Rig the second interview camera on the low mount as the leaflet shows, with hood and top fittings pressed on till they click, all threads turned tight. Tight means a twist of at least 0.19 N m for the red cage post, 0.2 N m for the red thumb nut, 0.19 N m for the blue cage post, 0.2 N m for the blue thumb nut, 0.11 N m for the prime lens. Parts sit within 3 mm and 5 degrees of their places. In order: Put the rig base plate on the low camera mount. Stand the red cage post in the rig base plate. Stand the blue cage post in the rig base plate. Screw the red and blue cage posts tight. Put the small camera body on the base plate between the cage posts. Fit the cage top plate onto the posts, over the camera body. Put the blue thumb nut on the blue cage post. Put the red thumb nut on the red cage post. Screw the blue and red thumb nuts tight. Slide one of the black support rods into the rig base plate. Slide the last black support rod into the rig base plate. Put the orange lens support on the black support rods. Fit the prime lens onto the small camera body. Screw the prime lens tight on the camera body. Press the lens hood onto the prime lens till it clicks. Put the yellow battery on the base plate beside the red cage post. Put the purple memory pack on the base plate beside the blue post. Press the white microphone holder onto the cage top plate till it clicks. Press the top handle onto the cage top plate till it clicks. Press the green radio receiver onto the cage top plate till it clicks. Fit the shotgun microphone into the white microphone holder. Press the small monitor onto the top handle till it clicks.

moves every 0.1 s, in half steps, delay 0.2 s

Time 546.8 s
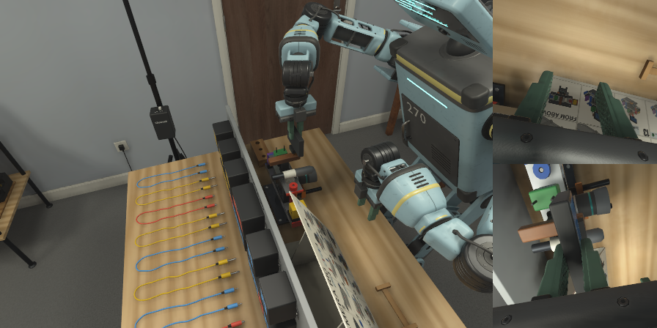C543 R522654452500600499597500524016e544593526 L568691402500600500524500403049e601648333

R498502501
R498506501
R500508502
R500510500500502502500
R500510500
R500510500500500500500
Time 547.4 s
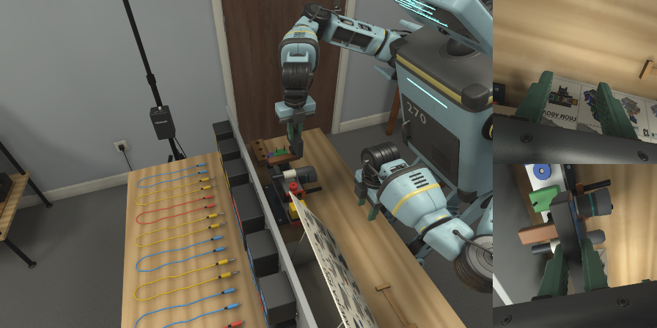C543 R521656452500600499597501523016e544594526 L568691402500600500524500403049e601648333

R500510500
R498512500
R500510500
R500510500
R500514502
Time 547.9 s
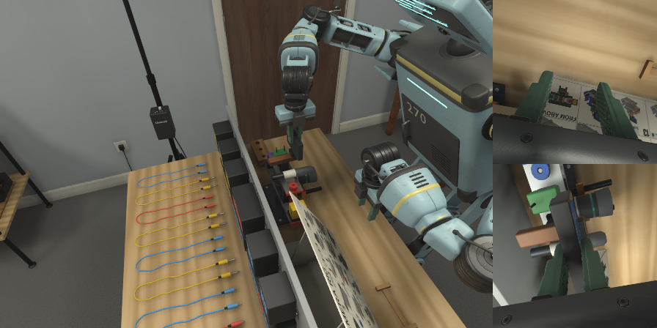C543 R521658452500600499597500523016e544595526 L568691402499600500524500403049e601648333

R500520502
R500524502
R498528501
R498532501
R498536501
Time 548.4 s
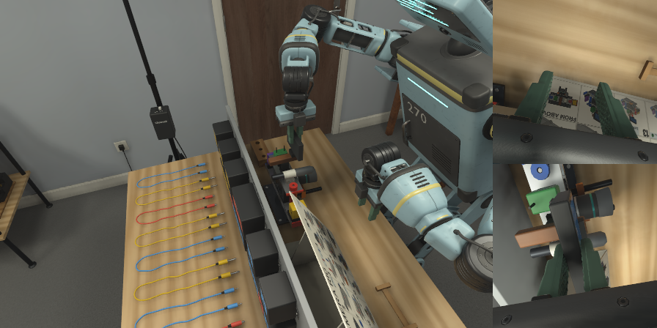C543 R522659452500600499597501523016e543595526 L569691402499600500524500403049e601648333

R496502499
R498502501 L496502499
hold
hold
hold
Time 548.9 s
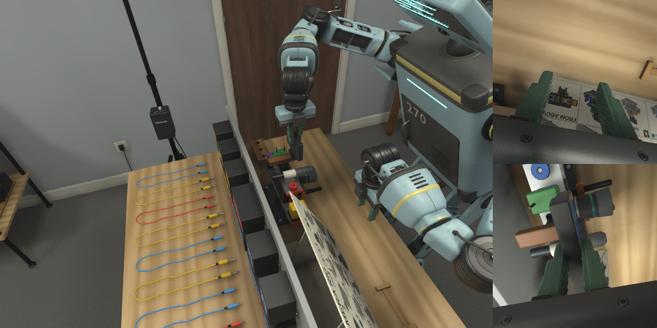C543 R521659452500600499597500523016e543595526 L568692402500600500525500403049e601648333

hold
hold
R500498502
R500496502
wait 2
R500496502500500500510
hold
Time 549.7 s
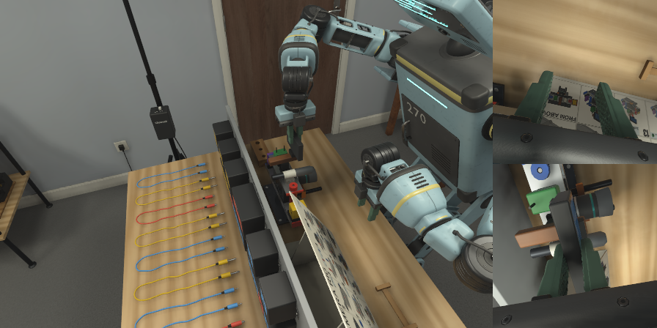C543 R521659452500600499597500523016e543595526 L568691402500600500525500403049e601648333

hold
hold
R500492500 L500500500
R500482500
R500468502
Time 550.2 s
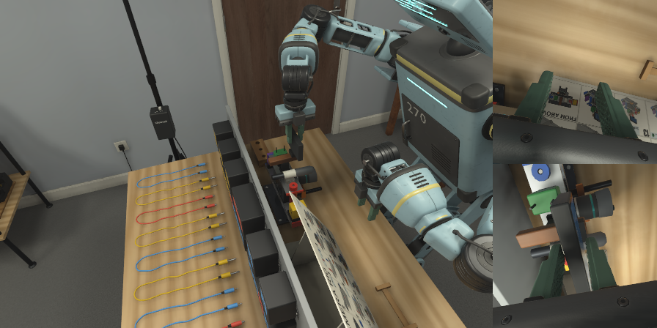C543 R521658452500600499597500523026e544595526 L568691402500600500524500403049e601648333

R502458509500500500540
R508458527500500500540
R518466545500500500540
R530486571500500500539
R540502590
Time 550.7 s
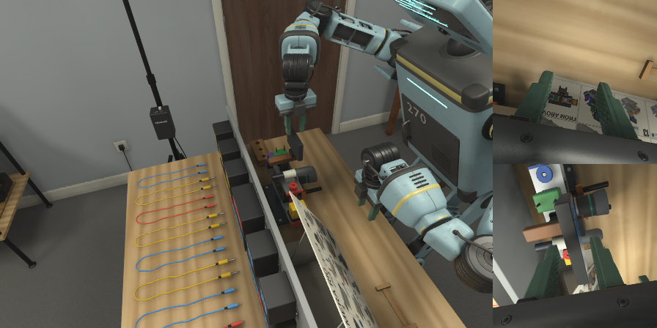C543 R523648456500600499597501523048e546590532 L568691402499600500524500403049e601648333

R544514601
R545520603
R543534603e544526601
R538544598e547530594
R533548586
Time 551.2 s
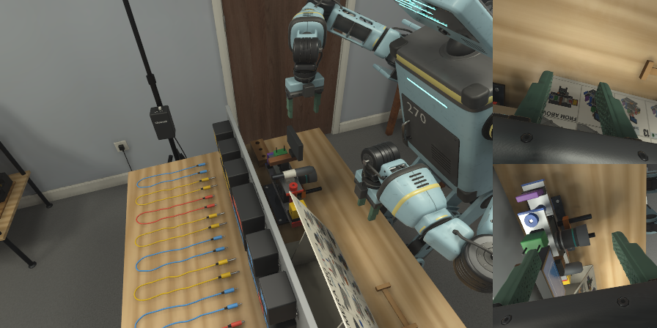C543 R533651481499600499597501523080e556594559 L568691402500600500524500403049e601648333

R528546571
R519534548
R512522528
R505510514
R501504504
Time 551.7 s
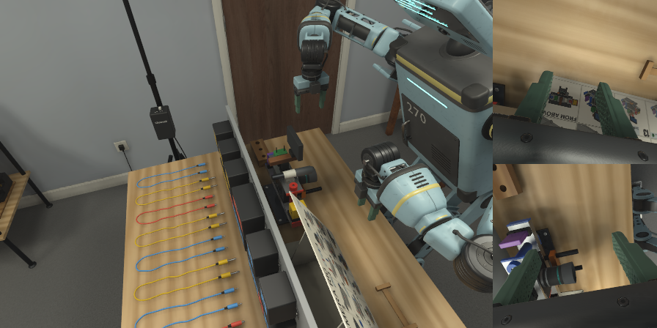C543 R540662500499600499597501523080e565603575 L568691402500600500525500403049e601648333

hold
hold
hold
hold
hold
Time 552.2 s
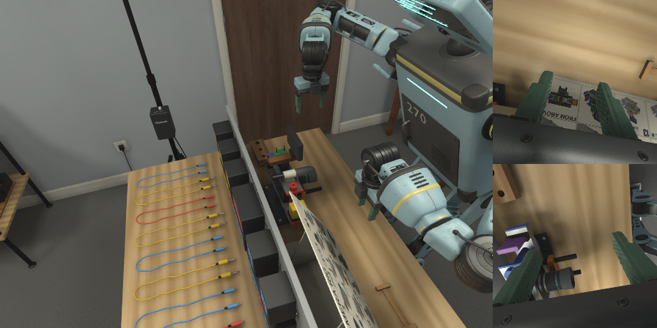C543 R541663501499600499597501523080e565603575 L568691402500600500524500403049e601648333

hold
hold
hold
hold
hold
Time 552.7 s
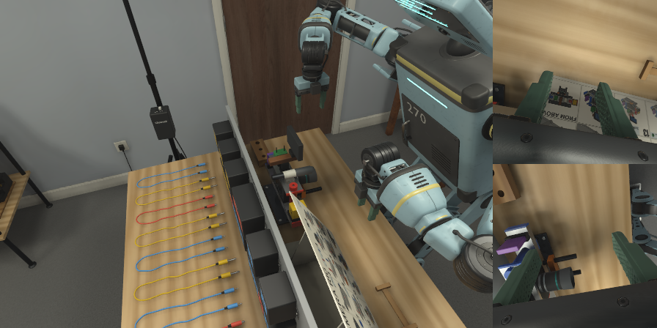C543 R541662501499600499597501523080e565603575 L568691402500600500524500403049e601648333

done
